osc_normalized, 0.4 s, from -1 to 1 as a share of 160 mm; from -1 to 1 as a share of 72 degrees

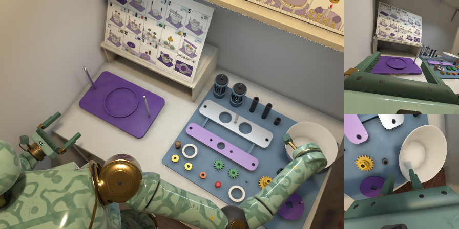R 10 -809 953, 17 -27 -95, 46 -83 32, 39. L 390 -64 979, 48 -88 4, -88 -48 -1, 110. Base. Camera -190 -333 2025, 43 -9 -90, -29 -96 -4

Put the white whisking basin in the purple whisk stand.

[0.039, -0.017, -0.125, -0.005, 0.006, 0.003, 0.29, -0.002, -0.001, 0.001, 0.000, 0.000, 0.000, -1.00, 0.000, 0.000, 0.000]
